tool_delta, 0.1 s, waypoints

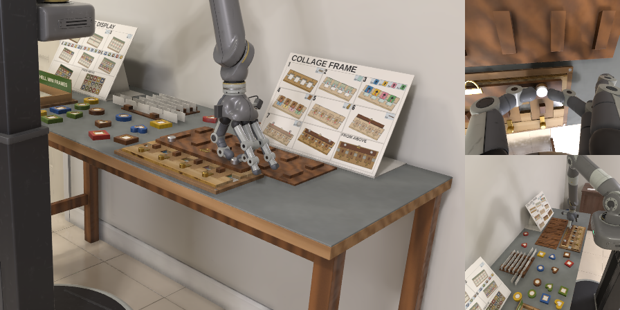R 39 502 1471, 8 99 -8, 68 -11 -73, 18, tips 0 -23 158, 30 110 169, 0 19 159, -30 106 171. Base. Camera 539, 2 32 95, 100 -6 0

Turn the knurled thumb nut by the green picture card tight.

R499500501498491576485t500502499i500504497m500497499r500500500 B500500500
